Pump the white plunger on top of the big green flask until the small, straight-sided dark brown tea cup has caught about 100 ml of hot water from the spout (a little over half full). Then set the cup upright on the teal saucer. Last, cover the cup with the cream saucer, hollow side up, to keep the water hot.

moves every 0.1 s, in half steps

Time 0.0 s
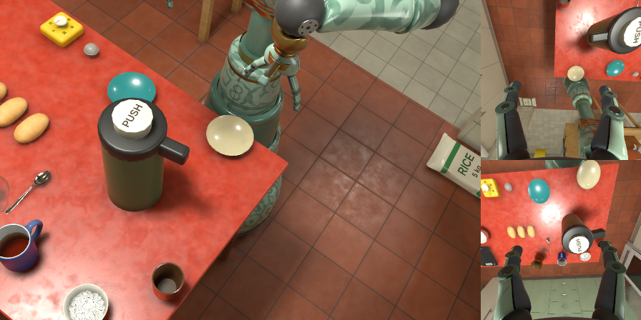C558 R484659430500600500582500443083t500451596i500549597e460626488 L538656379500600500418500557083t500550596i500451597e595623406

R500498504 L500498504
hold
L494500506500496504500
L483504509505490510500
R502500502 L471506512509482515500
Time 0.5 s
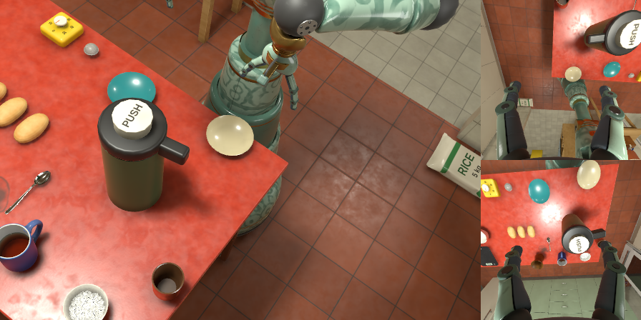C558 R484659430500600500582500443083t500451596i500549597e460626488 L536657380497600502416496554083t500550596i500451597e594624406

L461508516513474521500e487522491
L451508523518468525500e487530489
L444506527524460531500e485532487
L436502530532452534500e483534487
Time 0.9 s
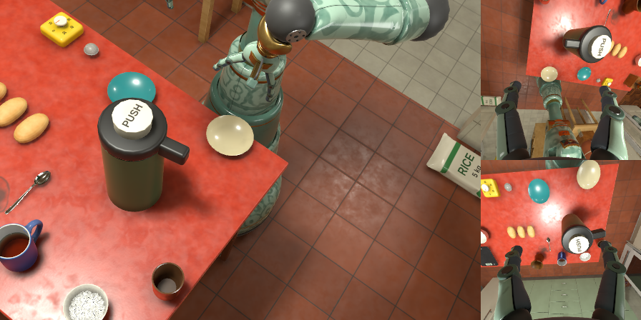C558 R484659430500600500582500443083t500451596i500549597e461626488 L525659384477597512408474531083t500550596i500451597e592629404

L432496530544444535500e481540487
L428490532556440535500e483548489
L428480532568436534500e481552489
L432470528586432535500e485556491
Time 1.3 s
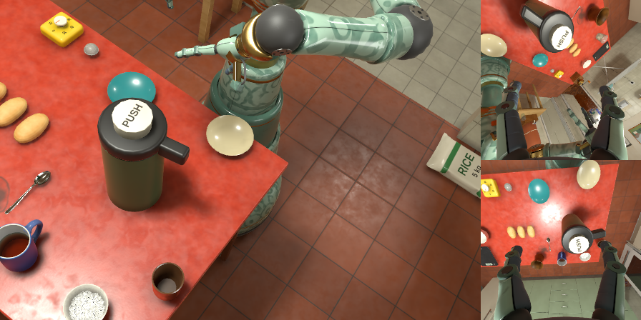C558 R484659430500600500582500443083t500451596i500549597e460626488 L511657390449581528414452483083t500550596i500451597e590638401

Re502504494 L435462526606432534500e488568495
L441452520630438534500e486582497
L448448509652446535500e486590503
L463452488670456534500e489598511
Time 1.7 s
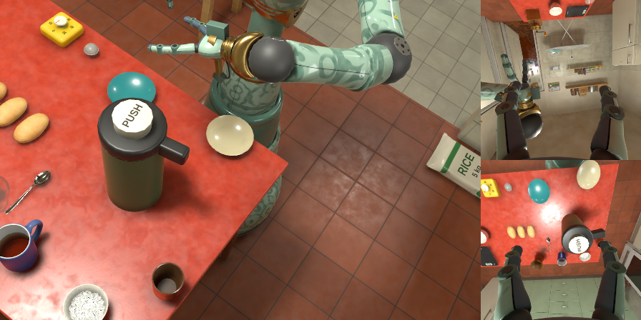C558 R484659430500600500582500443083t500451596i500549597e460626488 L496647395415530544450483415083t500550596i500451597e588655401

L479466457680464533500e491598519
R500498504 L493492420680466531500
L505522389674464528500
L516552373662462524500
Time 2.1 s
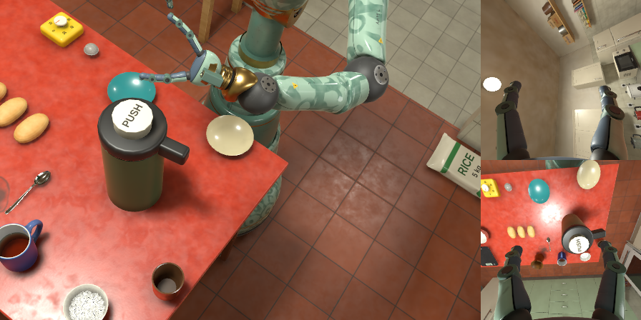C558 R484659430500600500582500443083t500451596i500549597e460626488 L492643377408461500464585462083t500550596i500451597e587675406

L528576372648462521500
L535594384635462518500
L540606403625462516500
L544614425615464515500e481530521
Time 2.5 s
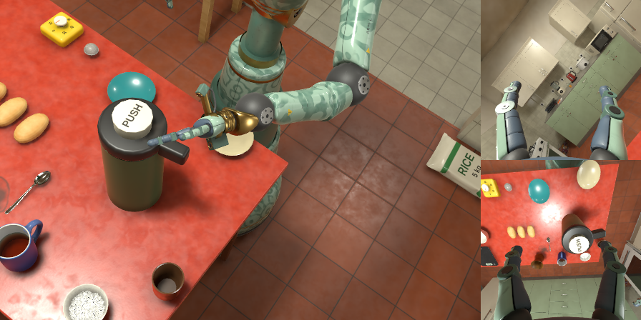C558 R484659430500600500582500443083t500450596i500549597e460626488 L499663351422482440451576542083t500550596i500451597e583686412

L543616449603466514500e485522517
L542610469593468512500
L537602488581472511500
L530590502569478510500
